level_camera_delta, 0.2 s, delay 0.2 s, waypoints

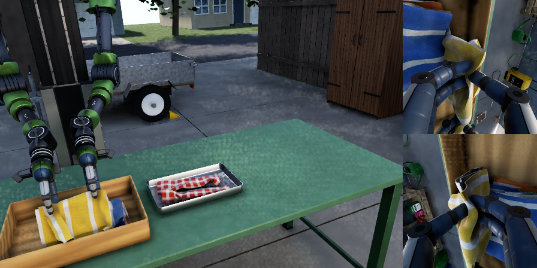R -472 531 740, 20 86 -47, -33 51 80, 0, tips 0 -8 142, 12 8 144, -12 8 145. L -355 515 789, 21 84 -50, 32 -54 -78, 0, tips 0 6 142, 12 -7 145, -12 -8 145. Base. Camera 673, -2 39 92, 100 5 0

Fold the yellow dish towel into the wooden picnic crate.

R486518533500500500500t500509496i500493497m500493496 L486512533500500500500t500491496i500509496m500509496 B500500500
